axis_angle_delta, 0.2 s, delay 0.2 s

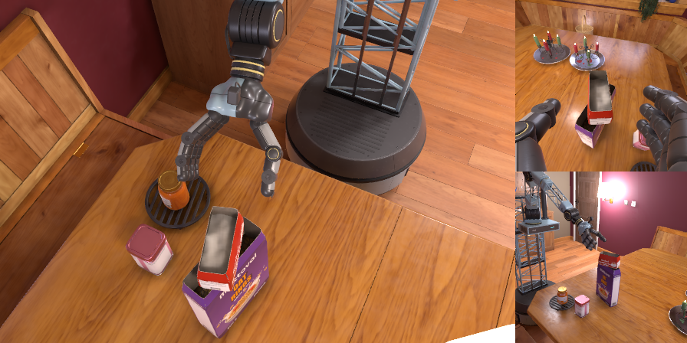R 983 -10 1210, 81 18 -55, 22 -98 1, 124, tips 0 -75 176, 30 72 178, 0 72 178, -30 72 178. Camera 1348 265 1962, -45 -26 -85, -45 89 -4

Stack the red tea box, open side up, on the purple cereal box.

position: -2.9 -0.6 3.0; rotation: 0.15 0.76 0.63 0.4; gripper: 12.5; thumb: 0.0 0.0 0.0; index: 0.0 0.1 0.0; middle: 0.0 0.1 0.0; ring: 0.0 0.1 0.0
